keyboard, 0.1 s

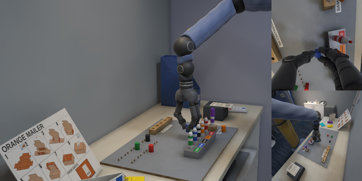R 222 527 1531, 3 100 -4, 74 -5 -67, 8, tips 0 -17 176, 15 13 179, -15 13 177. Base. Camera 603, -1 23 97, 100 3 0

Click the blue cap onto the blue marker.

> d1 r19 s10 q1 x8 thumb 0 1 0 index 0 -1 -1 middle 0 -2 -1
